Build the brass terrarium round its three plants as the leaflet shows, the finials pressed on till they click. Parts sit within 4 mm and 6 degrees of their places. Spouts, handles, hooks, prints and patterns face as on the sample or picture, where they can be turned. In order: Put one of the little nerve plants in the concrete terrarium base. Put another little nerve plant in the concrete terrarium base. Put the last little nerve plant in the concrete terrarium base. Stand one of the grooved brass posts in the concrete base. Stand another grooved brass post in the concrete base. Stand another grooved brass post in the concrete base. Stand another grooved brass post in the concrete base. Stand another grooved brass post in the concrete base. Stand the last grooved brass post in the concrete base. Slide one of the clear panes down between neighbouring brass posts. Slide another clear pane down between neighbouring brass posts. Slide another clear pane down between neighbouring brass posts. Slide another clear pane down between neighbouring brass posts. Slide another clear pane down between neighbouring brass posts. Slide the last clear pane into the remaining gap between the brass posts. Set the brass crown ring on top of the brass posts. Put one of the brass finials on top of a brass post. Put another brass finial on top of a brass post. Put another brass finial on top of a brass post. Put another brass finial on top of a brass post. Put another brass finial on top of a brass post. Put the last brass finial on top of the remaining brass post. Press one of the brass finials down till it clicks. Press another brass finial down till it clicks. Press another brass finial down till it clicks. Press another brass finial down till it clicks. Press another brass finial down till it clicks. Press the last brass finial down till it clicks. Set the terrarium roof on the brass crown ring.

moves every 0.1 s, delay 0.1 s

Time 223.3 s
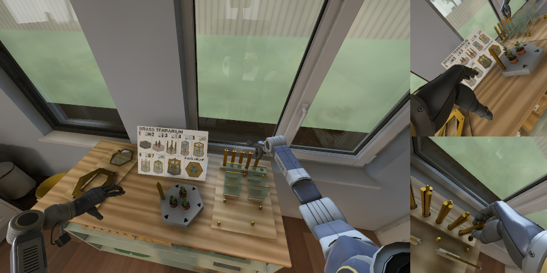C541 R575665391500600500517500599010t515531625i524556625m506555626r490540566l479539560e580613286 L401658318519594528446534423096t515512623i521394624m504394625r487393622l472396602e419634226

Rt501515496i499494498m500495496r500500498l500500498
Rt502522492i498490496m499492494r500500497
Rt501519494l501500497
Rt501514495i498492497m499493496r500500497
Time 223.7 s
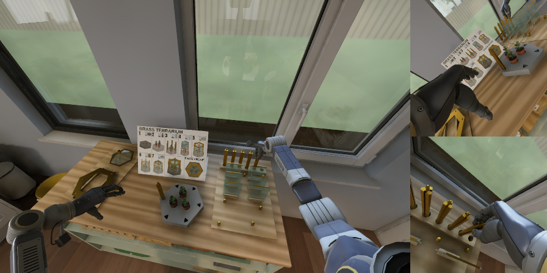C541 R575665391500600500517500599005t516534624i524555625m506554625r490540564l479539558e580613286 L401658318519594528446534423096t515512623i521394624m504394625r487393622l472396602e419634226

Rm500495498r500500497l501501497
Rr500500497
Rr500500497l500500498
Rt500513496r500500497l500500498
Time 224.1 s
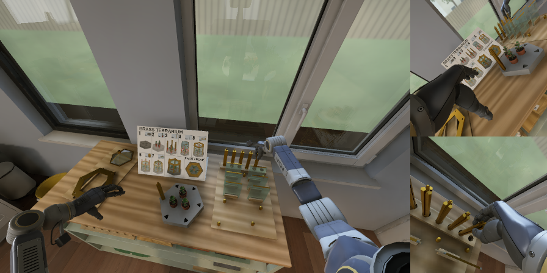C541 R575665391500600500517500599004t516535624i524556625m506554625r490540560l479540555e580613286 L401658318519594528446534423096t515512623i521394624m504394625r487393622l472396602e419634226

hold
Ri497491497r500501498l500501498
Rt501512496m500496498
R500498499t500510497i498493497m500497499
